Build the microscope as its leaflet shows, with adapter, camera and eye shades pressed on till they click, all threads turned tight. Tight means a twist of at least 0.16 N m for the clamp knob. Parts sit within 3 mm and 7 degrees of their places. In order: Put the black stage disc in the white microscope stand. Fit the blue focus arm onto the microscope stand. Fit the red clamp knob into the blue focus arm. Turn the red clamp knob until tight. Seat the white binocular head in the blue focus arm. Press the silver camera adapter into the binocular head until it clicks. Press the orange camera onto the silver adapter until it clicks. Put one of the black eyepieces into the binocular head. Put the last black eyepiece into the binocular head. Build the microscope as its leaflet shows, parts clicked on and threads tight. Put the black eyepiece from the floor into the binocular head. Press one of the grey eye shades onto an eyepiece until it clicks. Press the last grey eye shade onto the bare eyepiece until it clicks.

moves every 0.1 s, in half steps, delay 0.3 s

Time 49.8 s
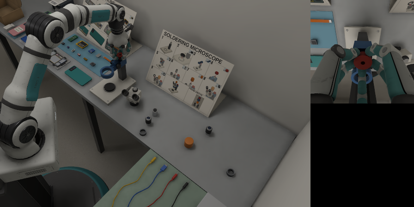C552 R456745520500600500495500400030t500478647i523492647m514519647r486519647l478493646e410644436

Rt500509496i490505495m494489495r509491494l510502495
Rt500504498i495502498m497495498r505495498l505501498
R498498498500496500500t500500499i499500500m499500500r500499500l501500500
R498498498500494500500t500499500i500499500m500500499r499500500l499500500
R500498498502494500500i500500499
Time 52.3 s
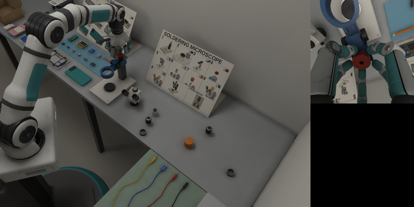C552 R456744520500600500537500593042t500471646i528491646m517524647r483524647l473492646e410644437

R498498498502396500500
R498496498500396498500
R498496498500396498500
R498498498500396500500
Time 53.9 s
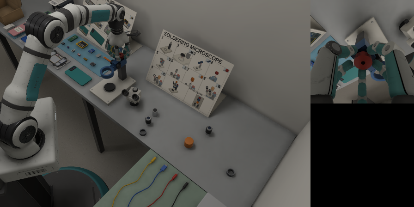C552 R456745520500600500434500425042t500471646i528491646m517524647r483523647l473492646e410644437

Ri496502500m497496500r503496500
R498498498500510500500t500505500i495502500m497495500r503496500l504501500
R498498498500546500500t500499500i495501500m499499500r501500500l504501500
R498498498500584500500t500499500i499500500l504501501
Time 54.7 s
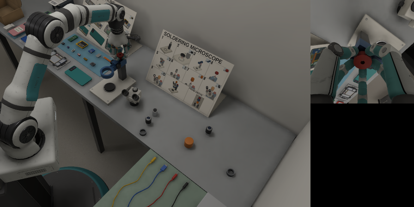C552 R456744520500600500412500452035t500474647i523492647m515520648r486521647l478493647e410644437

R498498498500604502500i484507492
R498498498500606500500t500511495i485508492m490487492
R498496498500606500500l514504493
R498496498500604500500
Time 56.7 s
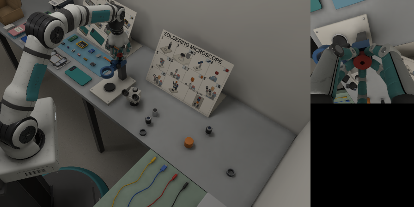C552 R456745520500600500591500458031t500477646i521491646m513519646r486520646l479494646e410644437

R500496500502604500500m491486492l514502493
R500496500500606500500
R500498500500606500500
R500498500500578500500
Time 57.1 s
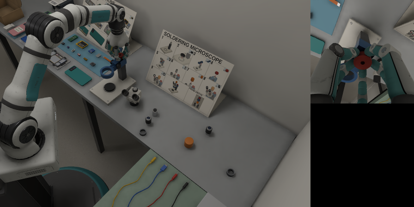C552 R456745520500600500544500410031t500477646i522491646m514519646r487520646l479494646e410644437

R500496498500534500500
hold
hold
R498496498502498498500t500506497i491505496m494491496r506492496l508501497
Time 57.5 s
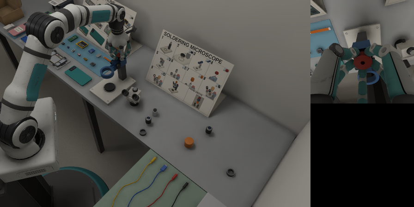C552 R456745520500600500474500404031t500477646i522491646m514519647r487520646l479494646e410645437

R498496498502496498500t500502499i497501499m498497499r502498499l502500499
R500498498500494500500t500499500i500499500m500500499r500501500l499500500
R500498498500488500500m500500499
R500498498500454500500t500499500i501500500m501500500r500500499
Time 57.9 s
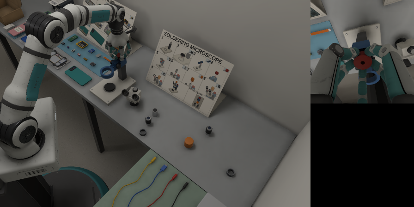C552 R456745520500600500471500404032t500476646i522491647m514519647r486520646l479494646e410644436

R498498498500416500500m501500500r500500499l499500500
R498498498500398500500t500497500i503499500m503502500r499502500l497499500
R498498498500396500500r499503500
R500498498500396500500m502501499r499502500l497499499
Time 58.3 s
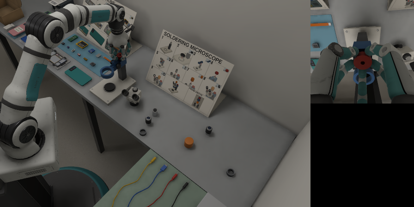C552 R456745520500600500488500401035t500475647i523491647m514521647r485521647l477494646e410644437

R500498496500394500500i502500500
R500496496500394500500l499499500
R498496498500396500500t500499500r499500500l499499501
R498498498500396500500
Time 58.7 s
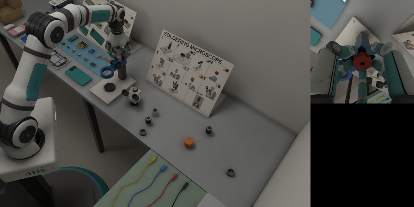C552 R456745520500600500568500427041t500472647i526490647m517523646r484524646l474492646e410644437

R498498498500396500500
R498498496500396500500
R498498496500396500500i501501499
R500498498500396500500
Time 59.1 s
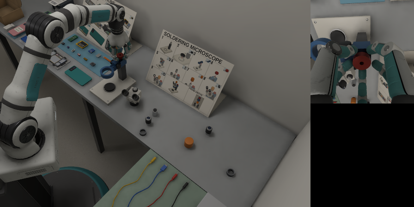C552 R456745520500600500600500498042t500471647i527490647m517523646r483524646l473491647e410644437

R500496498500396500500
R498498498500396500500
R498498496500396500500
R498498496500394500500
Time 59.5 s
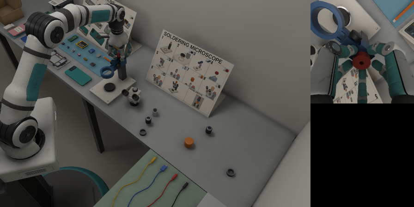C552 R456745520500600500572500569042t500471647i527491646m517523646r483524646l473491647e410644437

R500496498500394500500
R500496498500396500500
R498498498500396500500
R498498498502396500500
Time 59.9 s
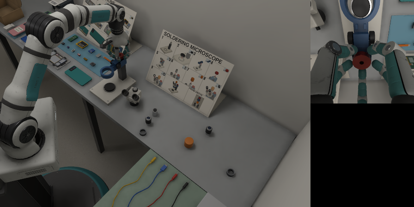C552 R456745520500600500501500600042t500471647i528491646m517523646r483524646l473491647e410644437

R498498498502396500500
R500498496500396498500
R500498496500396498500
R498498498500396500500
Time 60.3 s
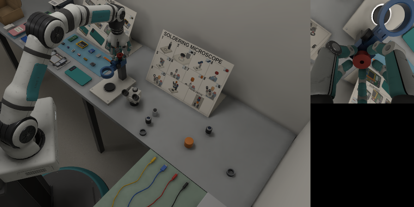C552 R456745520500600501430499571042t500471647i528491646m517523646r483524646l473491647e410644437

R498496498500396500500
R498496498500396500500
R498496498500396500500
R498498496502396500500
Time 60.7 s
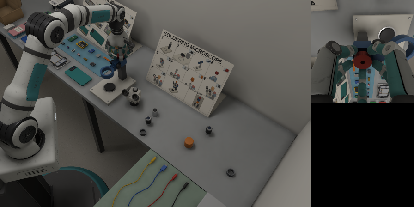C552 R456745520500600500400500500042t500471647i528491646m517523646r483524646l473491647e410644437

R500498496502422500500
R500498496500464500500
hold
hold
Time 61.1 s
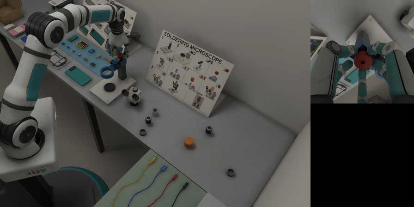C552 R456745520500600500428500431042t500471647i528491646m517523646r483524646l473491647e410644437

hold
R498496498500502498500t500504500i497501500m498498500r502497500l504501500
R498496498500504500500t500505500m497497500r502496500l505501500
R498498498502504500500t500505500i496501500r502496500l505501500
R500498498502512500500t500505500i496501500m498496500r503496500l505502500
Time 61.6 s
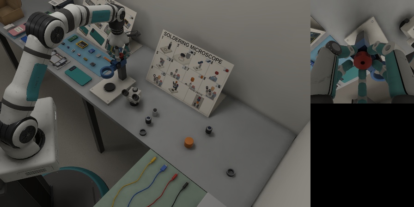C552 R456745520500600500434500425042t500471647i528491646m517523646r483524646l473491647e410644437

R500498496500548500500t500499500m501500500r503496500l505502500
R500498496500584500500i501500500r500501500l505502500
R498498496500600500500t500504498i498501499m498497499r502497498l503501498
R498500496500604500500t500510496i492503496m494492496r505492495l508502495
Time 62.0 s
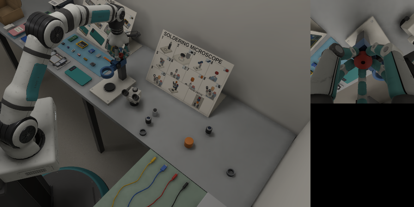C552 R456745520500600501427500432034t500476647i524492647m515521647r486520647l478493647e410644436

R500500496500606500500t500513495i486505494m491488494r508487493l514504492
R498498496500606500500t500513495i485506493m491488493r509486493l516504492
R498498498500604502500l516504492
R496498498500604502500t500512494r509486492
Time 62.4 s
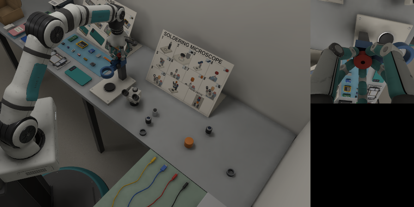C552 R456745520500600501400500500032t500476647i523492646m514520646r487520646l479494647e410644436

R496498498500606500500
R496498498500606500500
R496498498500604502500
R496498498500604502500
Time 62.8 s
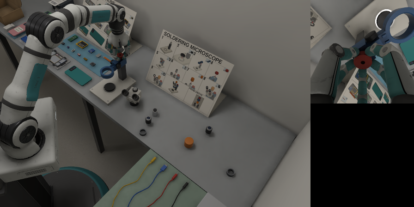C552 R457745520500600500423500564031t500476647i523492646m514519646r487519646l480494646e410644436

R496498498500606500500
R496498500500606500500
R496498500502604500500
R496498500502604500500t500513494l515503492
